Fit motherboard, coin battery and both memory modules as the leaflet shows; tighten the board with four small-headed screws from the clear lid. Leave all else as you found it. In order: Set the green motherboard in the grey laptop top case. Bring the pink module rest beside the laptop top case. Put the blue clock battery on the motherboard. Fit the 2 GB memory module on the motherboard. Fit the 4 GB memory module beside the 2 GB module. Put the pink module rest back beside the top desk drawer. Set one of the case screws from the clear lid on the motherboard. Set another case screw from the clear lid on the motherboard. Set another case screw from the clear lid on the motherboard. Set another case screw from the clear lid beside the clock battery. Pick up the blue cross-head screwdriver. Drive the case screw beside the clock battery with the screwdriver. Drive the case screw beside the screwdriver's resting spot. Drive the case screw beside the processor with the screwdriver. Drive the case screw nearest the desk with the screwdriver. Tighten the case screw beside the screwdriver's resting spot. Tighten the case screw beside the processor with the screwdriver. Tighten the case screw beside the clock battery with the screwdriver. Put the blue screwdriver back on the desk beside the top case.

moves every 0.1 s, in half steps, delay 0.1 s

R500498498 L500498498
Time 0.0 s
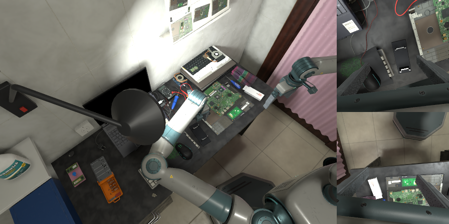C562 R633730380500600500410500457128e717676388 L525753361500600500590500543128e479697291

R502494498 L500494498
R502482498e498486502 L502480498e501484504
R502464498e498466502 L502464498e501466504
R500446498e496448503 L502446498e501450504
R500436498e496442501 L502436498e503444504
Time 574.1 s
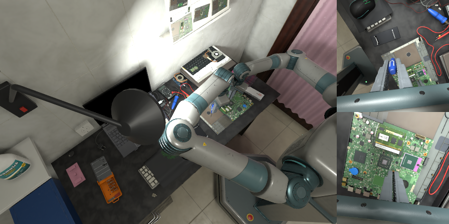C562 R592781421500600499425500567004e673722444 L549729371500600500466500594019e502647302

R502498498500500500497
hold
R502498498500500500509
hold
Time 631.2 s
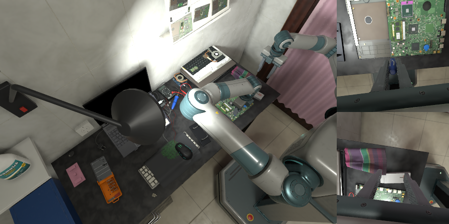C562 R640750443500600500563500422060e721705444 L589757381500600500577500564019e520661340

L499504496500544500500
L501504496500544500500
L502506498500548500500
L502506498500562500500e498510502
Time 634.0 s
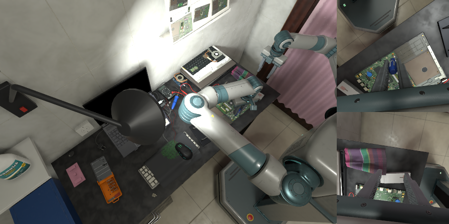C562 R640750443500600500563500422060e721705444 L590757380499600500401499483019e518670340

L497506496500596498500
L499506496500596500500
L500506498500590500500
L500506498500562500500
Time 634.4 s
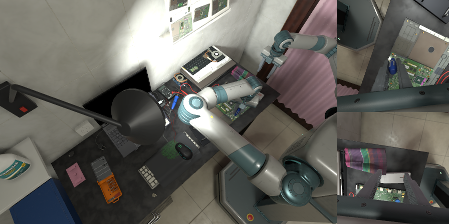C562 R640750443500600500563500422060e721705444 L589757380499600500409499541019e517670340

hold
hold
hold
hold
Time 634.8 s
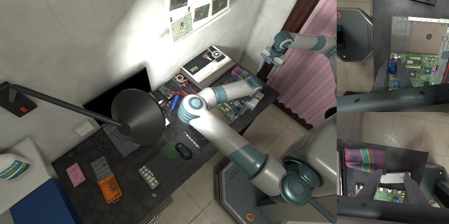C562 R640750443500600500563500422060e721705444 L589757380499600500423499564019e517671340

L500500498
L500494498500492498500
L500494498500454498500
L502494498500410500500e502490502
L502496498500380502500
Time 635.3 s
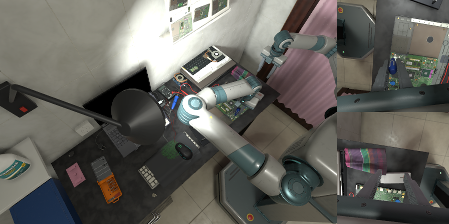C562 R639750443500600500563500422060e721705444 L589757380500600500414500551019e517671339

L504496497500370502500
L504498497500368500500e502494502
L502498498502368500500
L500498498500368500500
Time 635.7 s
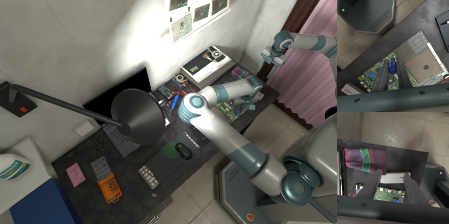C562 R640750443500600500563500422060e721704444 L590757380500600500404500474019e518669340

L502498498500366502500e505490503
L502498500500366500500
L502498500500366502500e507484503
L500498500500368500500
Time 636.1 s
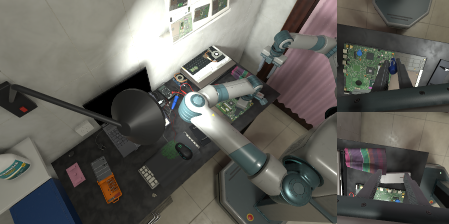C562 R640750443500600500563500422060e721704444 L590757380500600500455500411019e518667340

L500498500500368500500
L498498500500368500500e502490500
L498498498500366500500
L498498498500366500500
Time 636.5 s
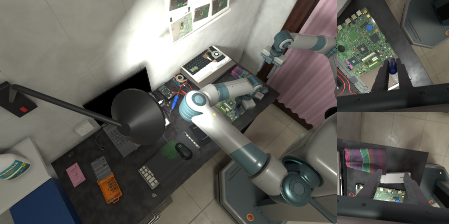C562 R639750443500600500563500422060e721705444 L590757381500600499535499406019e519665340

L500498498500366500500e502490500
L498498498500368500500
L498498498500368500500e508480501
L497500496500366500500
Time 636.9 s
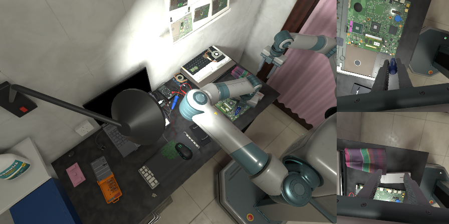C562 R639750443500600500563500422060e721704444 L589757381501600500593499463019e520663340

L497498496500366500500
L499498496500366500500
L497498496500368500500
L497498496500368500500e508480501
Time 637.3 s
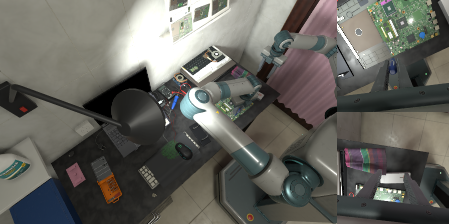C562 R640750443500600500563500422060e721705444 L589757381501600500590500544019e520660340

L499498496500368500500
L499498494500366500500
L501498494500374500500
L499498496500412500500
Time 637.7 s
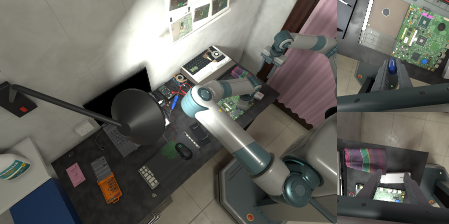C562 R640750443500600500563500422060e721704444 L589757380500600500528500596019e522656340

hold
hold
hold
hold
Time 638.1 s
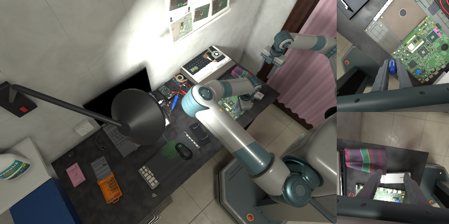C562 R640750443500600500563500422060e721704444 L589757380500600500500500600019e522655340

L502500498502498502500
hold
hold
hold
L499500496
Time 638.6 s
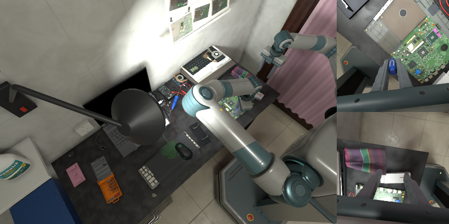C562 R640750443500600500563500422060e721704444 L589757380500600501499499600019e523655340

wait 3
L500500498
L500502498
hold
hold
L500498498
L500494498
hold
hold
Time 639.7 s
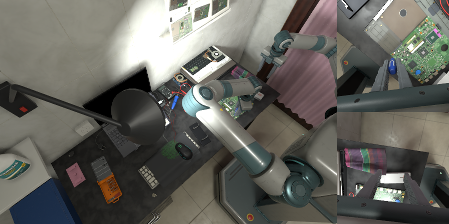C562 R640750443500600500563500422060e721704444 L589757380500600501499499600019e523655340

L501498496
L501500496
hold
hold
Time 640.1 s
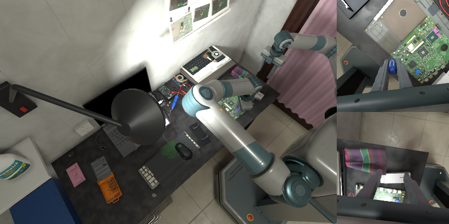C562 R640750443500600500563500422060e721704444 L589757380500600501499499600019e523655340

L500500498
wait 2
L500496498
L500494498
hold
L499496496
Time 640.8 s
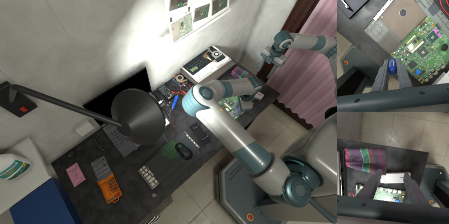C562 R640750443500600500563500422060e721704444 L589757380500600501499499600019e523655340

L499500496
L499502496
hold
hold
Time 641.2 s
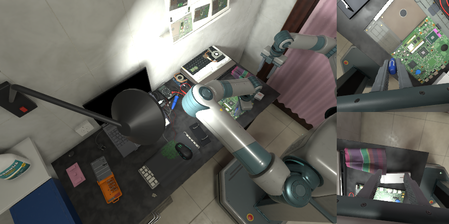C562 R640750443500600500563500422060e721704444 L589757380500600501499499600019e522655340

hold
L500500498
L500502498
hold
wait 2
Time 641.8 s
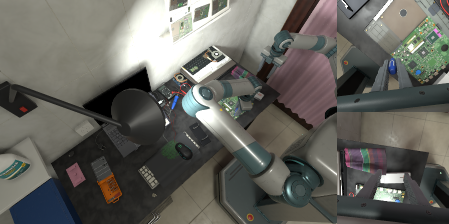C562 R640750443500600500563500422060e721704444 L589757380500600501499499600019e522655340

hold
L500502498
L500502498500508500500
L500504498500548500500e498510502
L500504498500592500500
L500504500500622500500
L500504500500634498500e494522501
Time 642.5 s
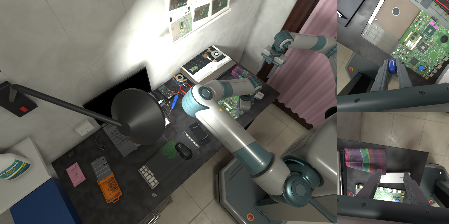C562 R640750443500600500563500422060e721704444 L589757380499600501524499597019e522656340

L502502500498636498500
L502502498500636500500
L504502497500636500500
L504502497500638498500e492524501
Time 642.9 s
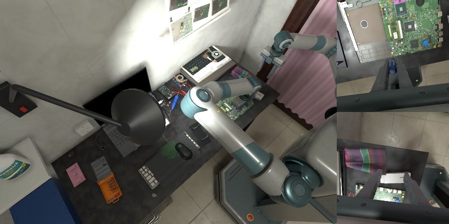C562 R639750443500600500563500422060e721705444 L589757381500600500588500547019e521659340

L502502498500638498500
L503504495500636498500
L503504495500636498500e496518501
L503504495500636500500
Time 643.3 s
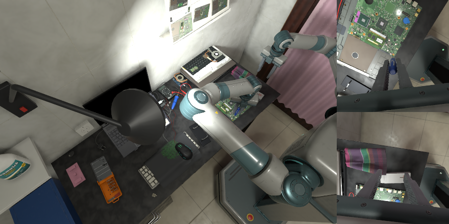C562 R640750443500600500563500422060e721704444 L589757381500600500593500464019e520662340

L503504495500636500500
L501502494500636500500
L501502494500636498500e496518501
L499504494498636498500
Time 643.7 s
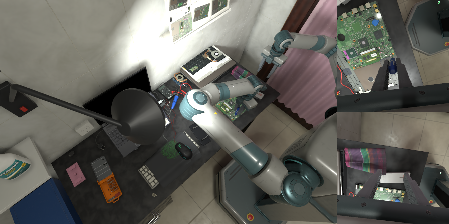C562 R640750443500600500563500422060e721705444 L590757381500600500535500406019e520665340

L501504494498636498500
L501504494500636500500e496518501
L499504494500636498500
L499504494500636498500
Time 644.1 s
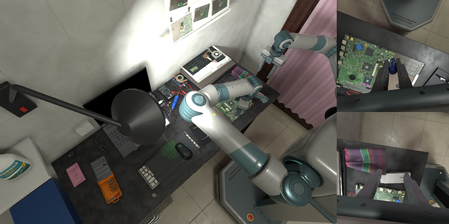C562 R640750443500600500563500422060e721704444 L590757380499600500453499412019e519667340

L497504496498636498500e496512499
L499504496500636500500
L499504496500636500500
L499504496500638500500
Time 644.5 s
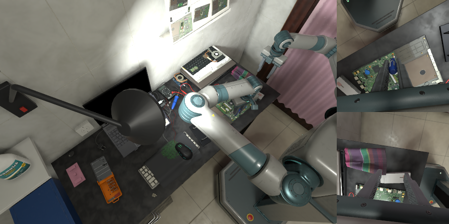C562 R640750443500600500563500422060e721705444 L589757380499600500403499477019e518668340

L497504496500634498500e493516497
L497504496500598498500
L497504496500552498500
L500504498
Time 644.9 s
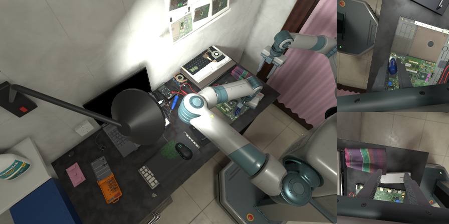C562 R639750443500600500563500422060e721704444 L589757380499600501415499553019e517670340

hold
hold
L499498496
L499494496500492500500
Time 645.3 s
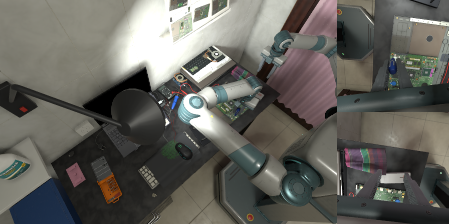C562 R640750443500600500563500422060e721704444 L589757380499600500420499560019e517670340

L501494496500452500500
L502494498500408500500e507488503
L502496498500376500500
L502496500500366500500
